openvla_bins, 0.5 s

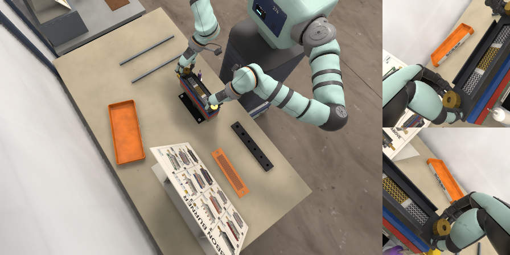R -20 -233 904, -3 31 95, -82 54 -20, 26, tips 13 17 104, 18 55 105, 3 57 105. L 88 -84 856, -2 31 95, 93 -33 13, 27, tips 13 -16 105, 18 -56 106, 3 -55 105. Base. Camera 940, 2 -32 -95

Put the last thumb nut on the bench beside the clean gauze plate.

127 127 124 129 111 77 23 129 132 128 128 126 128 128 125 128 128 126 124 129 111 77 21 129 119 125 128 139 125 129 134 126 128 128 128
